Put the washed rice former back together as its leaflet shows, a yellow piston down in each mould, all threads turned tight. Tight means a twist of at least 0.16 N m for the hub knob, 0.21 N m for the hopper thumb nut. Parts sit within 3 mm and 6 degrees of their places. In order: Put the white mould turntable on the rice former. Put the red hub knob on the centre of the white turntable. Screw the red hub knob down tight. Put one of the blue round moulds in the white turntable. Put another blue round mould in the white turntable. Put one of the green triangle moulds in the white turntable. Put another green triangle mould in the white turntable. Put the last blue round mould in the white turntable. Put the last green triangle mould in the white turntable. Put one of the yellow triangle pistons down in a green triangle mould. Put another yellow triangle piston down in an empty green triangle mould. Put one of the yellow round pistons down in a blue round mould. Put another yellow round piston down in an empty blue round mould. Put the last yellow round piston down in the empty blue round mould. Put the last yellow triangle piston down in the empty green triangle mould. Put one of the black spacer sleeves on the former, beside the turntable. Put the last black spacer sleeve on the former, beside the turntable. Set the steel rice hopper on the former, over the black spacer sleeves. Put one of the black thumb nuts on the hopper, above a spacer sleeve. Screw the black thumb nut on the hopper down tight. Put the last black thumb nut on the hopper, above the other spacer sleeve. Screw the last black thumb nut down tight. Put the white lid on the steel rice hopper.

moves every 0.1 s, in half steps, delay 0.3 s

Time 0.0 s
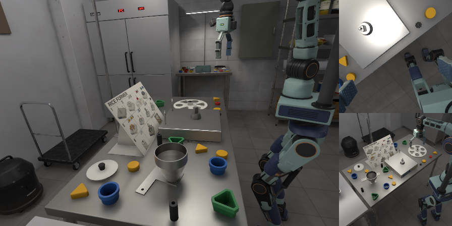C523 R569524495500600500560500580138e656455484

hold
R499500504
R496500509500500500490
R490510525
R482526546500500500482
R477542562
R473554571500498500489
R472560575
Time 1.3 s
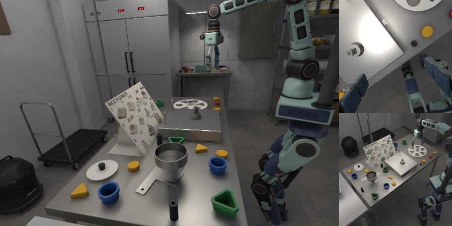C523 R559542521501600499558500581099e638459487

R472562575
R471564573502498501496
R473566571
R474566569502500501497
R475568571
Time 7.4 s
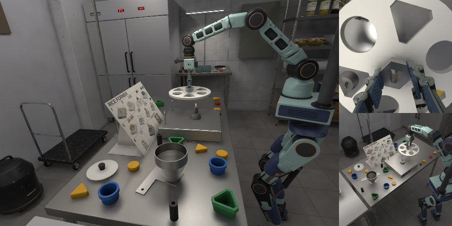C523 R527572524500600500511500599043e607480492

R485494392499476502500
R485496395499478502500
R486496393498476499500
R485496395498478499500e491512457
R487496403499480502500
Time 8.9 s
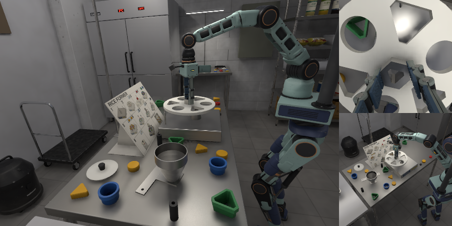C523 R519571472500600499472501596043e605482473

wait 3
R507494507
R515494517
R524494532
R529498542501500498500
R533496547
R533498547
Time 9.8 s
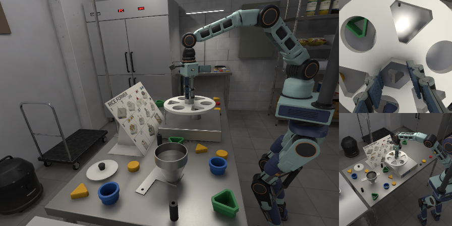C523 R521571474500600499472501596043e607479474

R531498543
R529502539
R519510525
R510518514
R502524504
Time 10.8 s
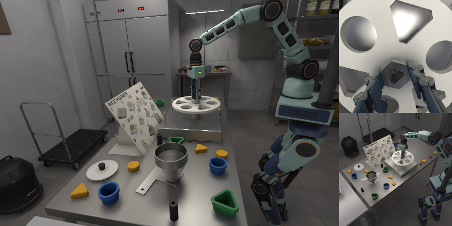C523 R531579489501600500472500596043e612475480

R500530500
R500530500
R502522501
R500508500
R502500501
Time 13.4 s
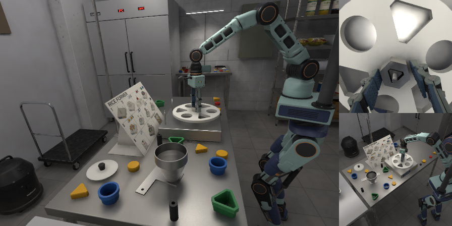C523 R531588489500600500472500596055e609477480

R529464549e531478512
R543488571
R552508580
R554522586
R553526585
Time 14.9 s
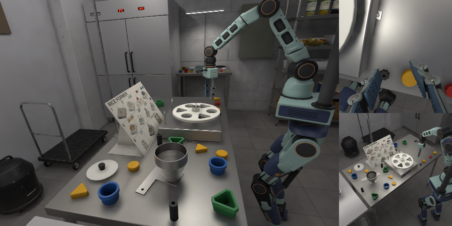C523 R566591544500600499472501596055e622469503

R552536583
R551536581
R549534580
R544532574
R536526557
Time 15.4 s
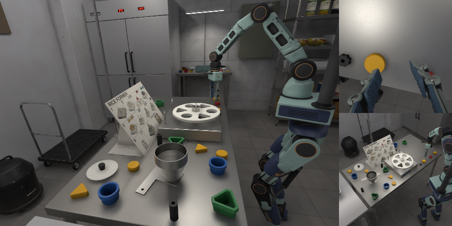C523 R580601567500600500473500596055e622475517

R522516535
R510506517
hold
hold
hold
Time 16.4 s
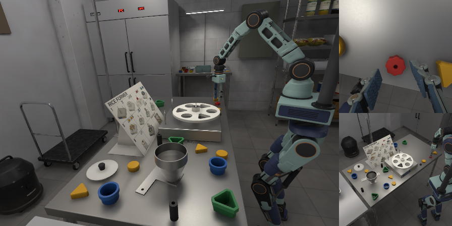C523 R590610583500600500473500596055e622480527

R500522500
R500510500
hold
R500500500
R500500500499500502460
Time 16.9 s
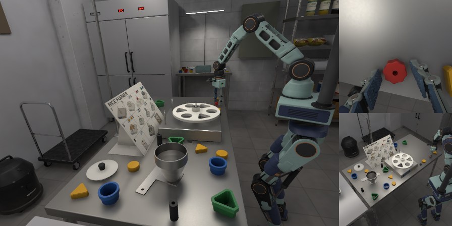C523 R590618583501600500472500596055e620484530

R498500499500500500460
R500500500500500500460
R500500500500500500460
R500500500500500500490
R500500500500500500490
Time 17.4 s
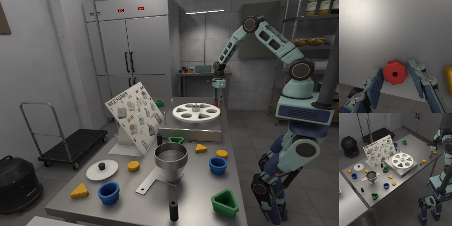C523 R590618583500600500472500596038e620484530

R500500500500500500490
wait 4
R500488500
R498474496
R490460483500498500500
R478452468500494500500e501470460
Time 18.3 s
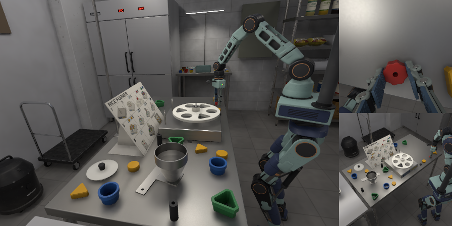C523 R590618583500600500472500596038e620484530

R463450448500488500500
R451456430500486500500
R447462422498484499500
R447462419498484499500
R445462421500484500500
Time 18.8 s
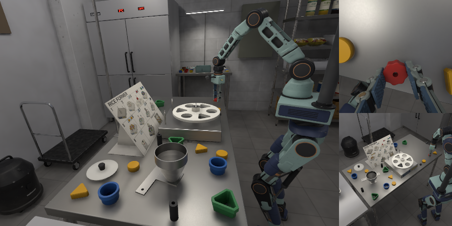C523 R584606574500600500466500594038e621476519

R447462422500484500500
R445462421498484499500
R445462421498484499500
R445464421500484500500
R444464420499484502500
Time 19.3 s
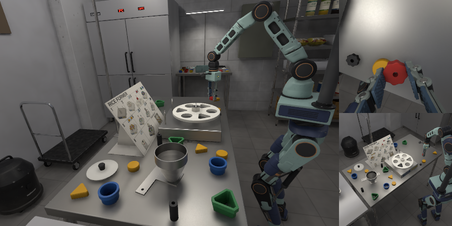C523 R569596552500600500453500588038e622471507

R445468421499484502500e493498464
R444468420500482500500
R445470418500484500500
R443470417500484500500
R444472420498484499500
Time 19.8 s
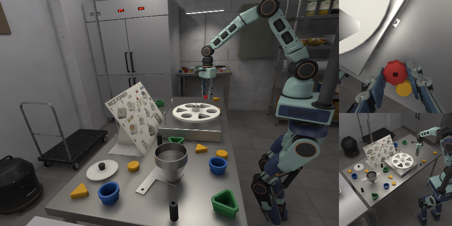C523 R554586530500600500440500580038e621469497

R444474420498484499500
R443474417499482502500
R445474418499482502500
R447480422499484502500
R448488427500486500500
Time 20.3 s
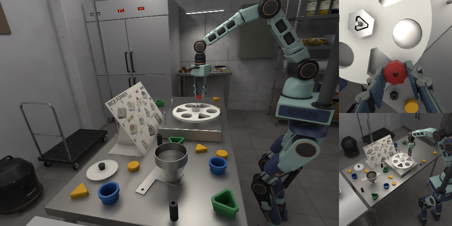C523 R538578508501600500428501569038e615472490

R461494444500490500500
R476498464499494502500
R489500485499496502500
R496500495
hold
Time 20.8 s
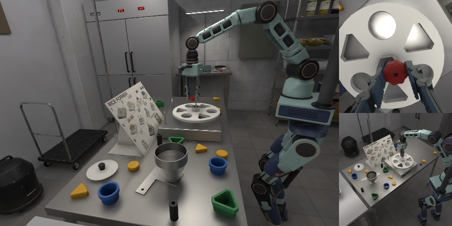C523 R526574489501600501420500559038e609477484

hold
R506500502
R513502502
R524502504
R528504505
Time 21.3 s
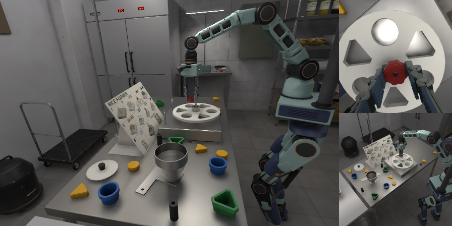C523 R525574488500600500419500558038e609477484

R522506503
R516512501e507494493
R507516500
R503518499
R499518502
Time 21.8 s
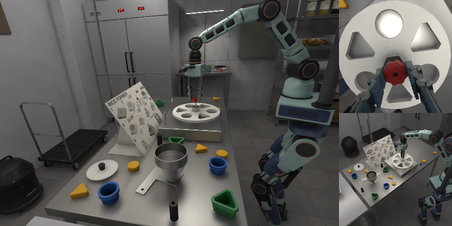C523 R531576489500600500419500558038e613474484

R499518502
R500516500
R502512501
R500506500
R500504500
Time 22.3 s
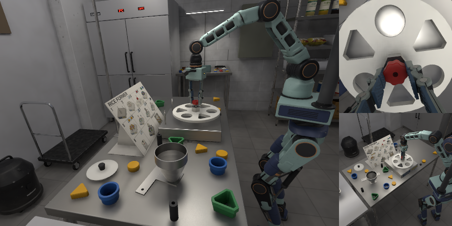C523 R531581489500600500419500558038e611475484

hold
hold
R500504500500542500500
R500504500500584500500
R500504500500600500500
R500504500500602500500
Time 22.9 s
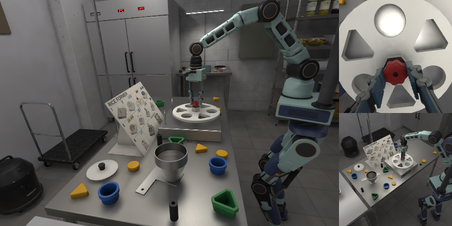C523 R531581489500600500426500568038e611475483

R500504500500602500500
R500504500500600500500
R500504500500602500500e496506468
R500504500500602500500
R500504500500604500500
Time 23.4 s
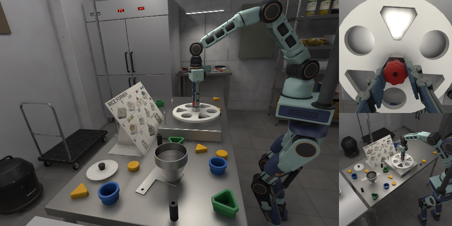C523 R531581489500600500511500599038e611476477

R500504500500602500500
R500504500501600498500
R500504500501602498500
R500504500500602500500
R500504500500602500500e496514468
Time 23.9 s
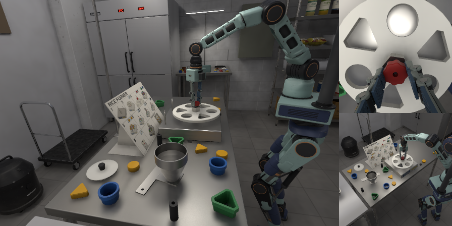C523 R531581489500600500587500550038e610478470

R499504502501602498500
R501504503501604498500
R501504503500602500500
R501504503500602500500
R501504503499602497500
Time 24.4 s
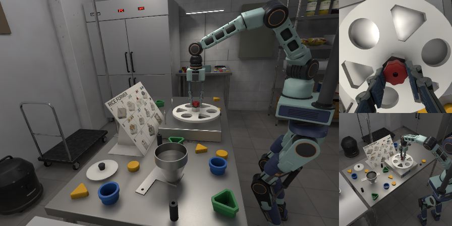C523 R531581489500600500591500459038e609481462

R501504503499594497500
R501504503500560500500e493516478
hold
hold
hold
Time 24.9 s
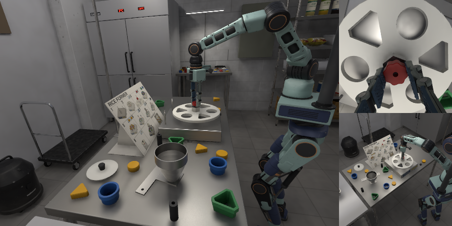C523 R531581489500600500533500405038e608484456

R501504503501502498515
hold
R500502500
hold
R501498498499490502500
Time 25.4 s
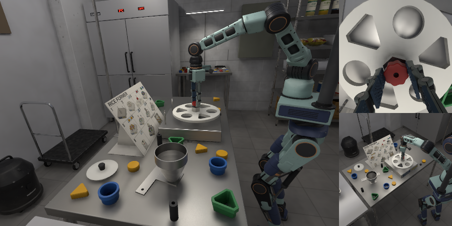C523 R531582489500600501530500405051e608485455

R500496500499476502500
R500496500500450500500
R499496502500418500500
R500498500500396500500
R500500500500392500500
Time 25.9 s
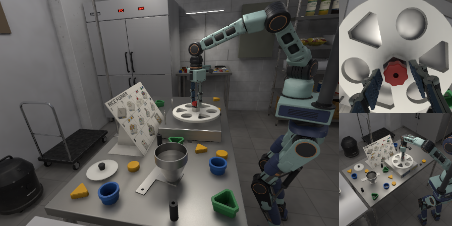C523 R531581489500600500556500417053e609483457

R500500500500390500500
R500500500500390500500
R500500500500392500500
R498500499500392500500e503492524
R500498500498390499500
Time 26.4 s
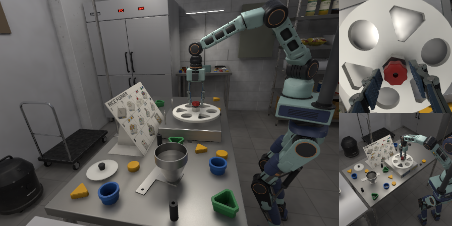C523 R531581489500600500600500494053e610479466

R501500498498390499500
R500500500500390500500
R500500500499392502500
R500500500500392500500e501494523
R500500500500390500500
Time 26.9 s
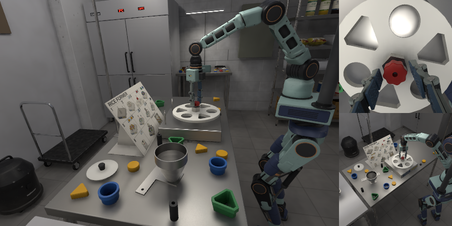C523 R531581489500600500556500583053e611477473

R499500497500390500500
R502500501500392500500
R500500500500390500500
R500500500498392499500
R500500500498390499500e500500522
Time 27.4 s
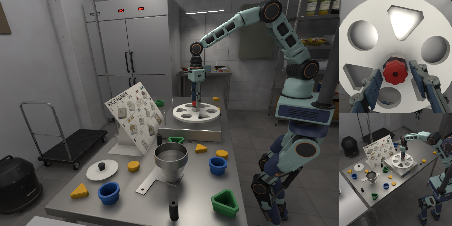C523 R531581489500600500458500591053e611475480

R500500500500390500500
R499500497499392502500
R500500500500390500500
R501500503500392500500
R500500500500392500500
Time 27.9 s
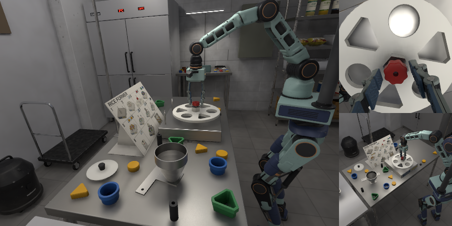C523 R531581489500600500401500511053e611475487

R500500500500390500500
R500500500500392500500
R500500500499418502500e501502516
R500500500499460502500
R500500500500490500500
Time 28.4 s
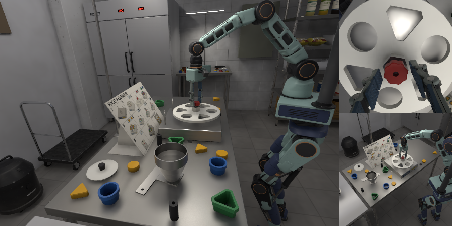C523 R531581489500600501440501420053e611476495

hold
R500500500500500500460
R501500498500500500460
R501500498500500500460
R500500500
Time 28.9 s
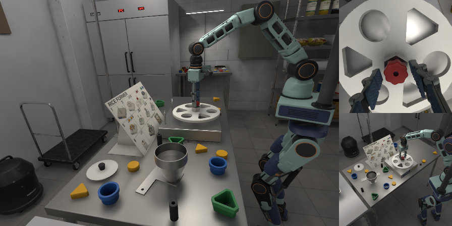C523 R531581489500600500455500411053e612476496

hold
R500500500500500500460
R500500500500500500461
hold
hold
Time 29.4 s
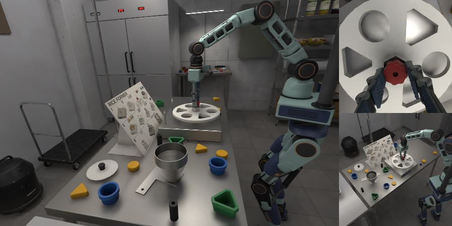C523 R531581489500600500455500411038e612476496

hold
R500500500500544500500
R500500500500588500500
R500500500500602500500
R500500500500606500500
R502500501500606500500
R502500501500604500500
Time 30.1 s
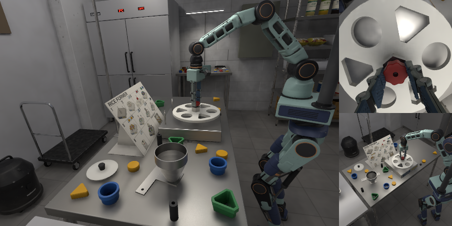C523 R531581489500600500423500437038e612475492

R502500501500604500500
R502500501500606500500e497500469
R502500501500604500500
R502500501500604500500
R502500501500604500500
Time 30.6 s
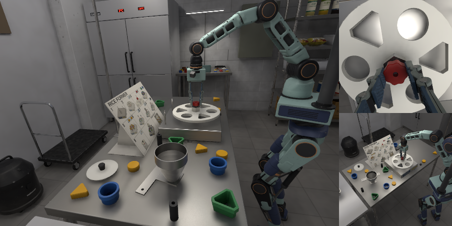C523 R531581489500600500405500530038e612475485

R502500501500602500500
R502500501500604500500
R502500501500606500500
R502500501498606499500e496506471
R502500501498604499500
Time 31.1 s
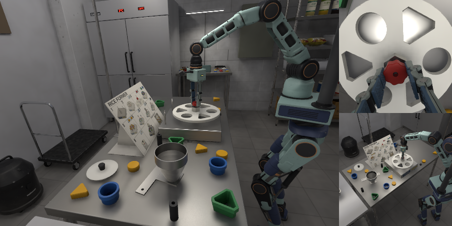C523 R531581489500600500471500596038e611475479

R502500501500604500500
R502500501500602500500
R502500501498604499500
R502500501498604499500
R502500501501604498500
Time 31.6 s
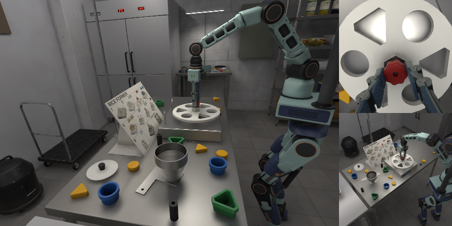C523 R531581489500600500564500577038e611477471

R502500501501604498500e496514468
R502500501500604500500
R502500501501604498500
R502500501501606498500
R502500501500604500500
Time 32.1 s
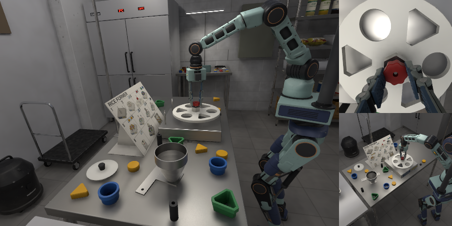C523 R531581489500600500598500480038e610480464

R502500501501602498500e493520468
R501500503499596497500
R501500503498562499500
hold
hold
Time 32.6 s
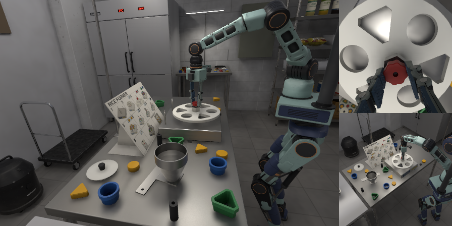C523 R531581489500600500547500412038e609484456

hold
R501500503501500498515
hold
hold
hold
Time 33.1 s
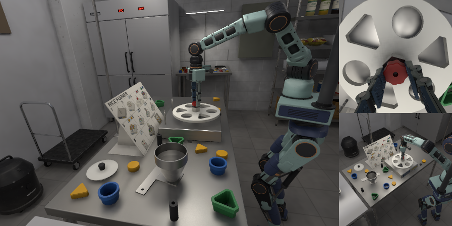C523 R531581489500600500530500405038e609484456

R499500497
hold
R500500500498490499500
R499502502498476499500
R499502502499450502500
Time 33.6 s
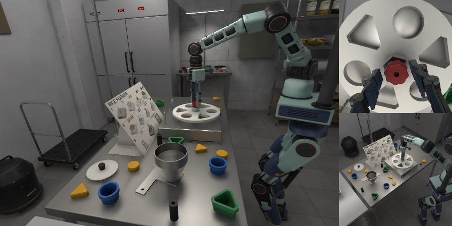C523 R531581489500600501530500405053e608485456

R498500499499418502500
R500500500500398500500
R500500500500392500500e504486522
R500500500499390502500
R500500500500392500500
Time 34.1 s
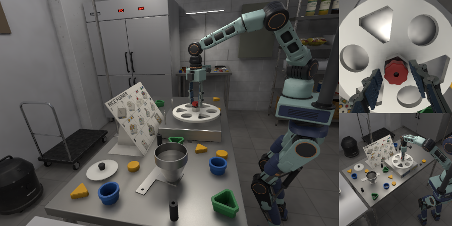C523 R531582489501600500578500437053e609482461

R500500500500394500500
R500500500500392500500
R500498500499392502500
R500498500499392502500
R500500500500390500500e503494524
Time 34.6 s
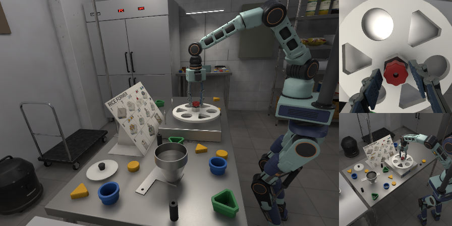C523 R531582489500600500594499534053e610478469

R500500500500392500500
R500500500500390500500
R502500501500390500500
R500500500500392500500
R498500499500392500500
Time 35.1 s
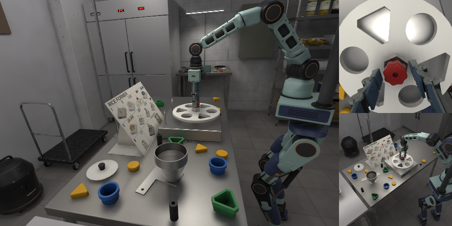C523 R531582489500600500519500598053e611476476

R498500499500390500500e500498522
R500500500500390500500
R501500498500392500500
R500500500500394500500
R500500500498392499500
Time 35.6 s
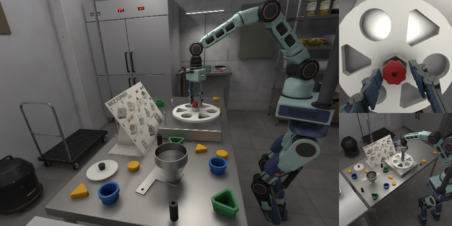C523 R531582489500600500425500566053e611475483

R500500500498392499500
R500500500500392500500e501502520
R500500500500392500500
R501500498500392500500
R500500500499390502500
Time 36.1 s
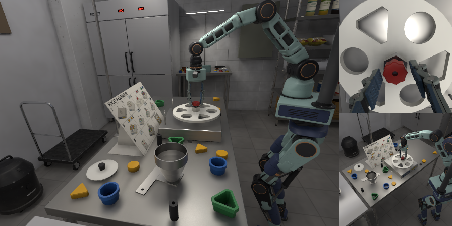C523 R531582489500600500404500471053e611476490

R500500500499414502500
R500500500500460500500
R500500500
R500500500500500500500
R502500501500500500460
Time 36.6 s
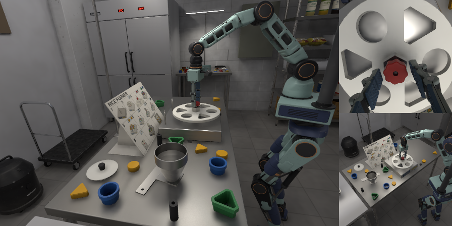C523 R531582489500600500453500411053e611476496

R500500500500500500460
R500500500500500500460
R500500500500500500460
R500500500500500500461
hold
hold
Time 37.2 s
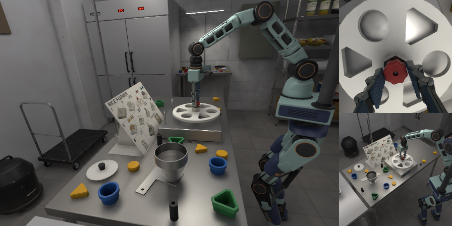C523 R531582489500600500454500411038e611476496

hold
R502500501500544500500
R502500501500588500500
R500500500500604500500
R500500500500602500500e500498468
R500500500500606500500
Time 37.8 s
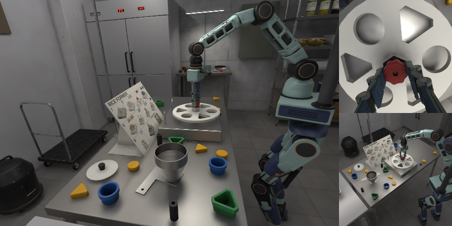C523 R531582489500600500428500431038e611476494

R500500500500606500500
R500500500500604500500
R500500500500604500500
R500500500500604500500
R499500502500606500500
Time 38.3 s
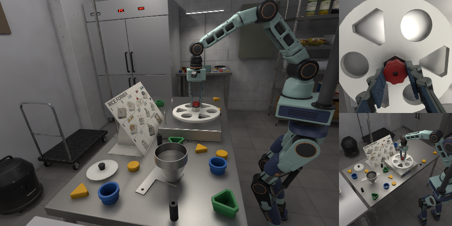C523 R531582489500600500405500530038e612475487

R499500502500602500500
R499500502500602500500e496504471
R499500502500606500500
R499500502500604500500
R499500502500604500500
